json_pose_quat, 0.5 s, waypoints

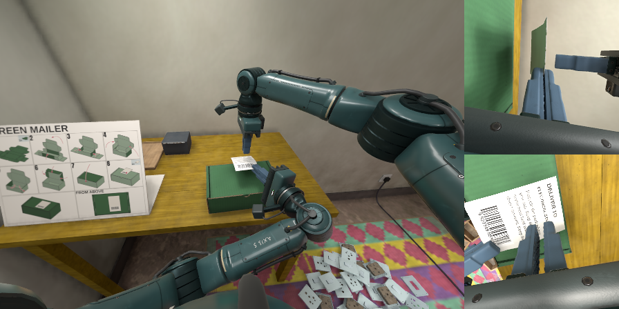R 554 5 947, 1 2 -100, 97 23 2, 7. L 483 -30 920, 84 53 -9, 18 -12 98, 0. Base. Camera 117 8 1233, 81 8 -58, 10 -100 0
{"right": {"position": [0.554, 0.005, 0.947], "rotation": [0.000, -0.618, -0.786, -0.012], "gripper": 0.007}, "left": {"position": [0.483, -0.030, 0.920], "rotation": [0.267, 0.419, 0.608, 0.619], "gripper": 0.000}, "base": [0.000, 0.000, 0.000]}

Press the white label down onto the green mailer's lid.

{"right": {"position": [0.554, 0.004, 0.907], "rotation": [-0.001, -0.619, -0.785, -0.013], "gripper": 0.009}, "left": {"position": [0.472, -0.040, 0.877], "rotation": [0.306, 0.391, 0.642, 0.584]}}
